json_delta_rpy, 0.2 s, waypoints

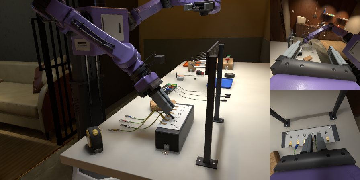R 642 -420 98, 66 8 -75, 14 -99 2, 18. L 565 94 424, -17 -98 -7, -99 17 2, 94. Camera 897 -1021 354, -51 81 -29, 85 52 -4

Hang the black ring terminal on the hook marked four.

{"right": {"position": {"x": -29.7, "y": -2.8, "z": 34.2}, "rotation": {"roll": -9.8, "pitch": 0.0, "yaw": 10.9}}, "left": {"position": {"x": -0.9, "y": 0.8, "z": 0.4}, "rotation": {"roll": 0.0, "pitch": -0.1, "yaw": 0.0}}}
